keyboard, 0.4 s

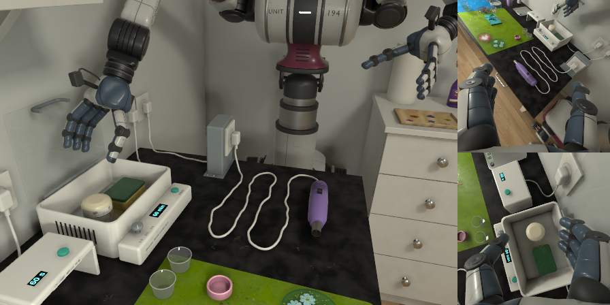R -270 299 642, -28 84 -46, -85 0 52, 86, tips 0 -53 145, 23 50 147, 0 50 147, -23 50 147. L 381 179 799, -75 56 -35, -50 -15 85, 126, tips 0 76 145, 23 -74 147, 0 -74 147, -23 -74 147. Camera 496, 0 43 90, 100 -1 0

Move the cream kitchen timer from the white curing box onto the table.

R> f41 s1 L> f37 s2 i1
